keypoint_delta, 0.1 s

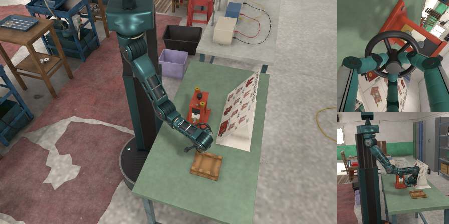R 158 1123 830, 8 48 88, 5 -88 47, 21, tips 0 -17 151, 16 9 152, -17 10 151. Base. Camera 1233, -2 75 66, 100 2 0

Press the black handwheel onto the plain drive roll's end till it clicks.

R461541509527448528526449508t501526484i463480471m538483472 B500500500
